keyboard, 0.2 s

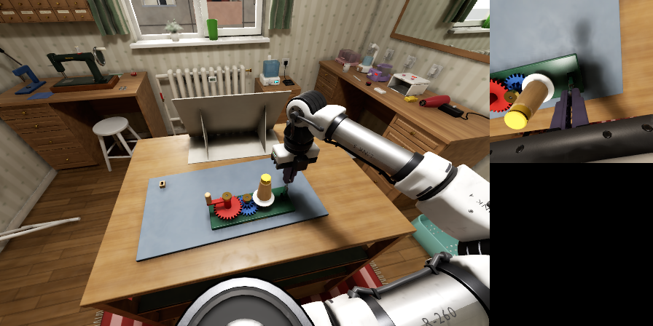R 129 414 361, 0 100 0, 97 0 24, 4. Base. Head 0 44. Camera 542, 0 70 72, 100 0 0

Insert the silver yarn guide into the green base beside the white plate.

> d1 f5 x4
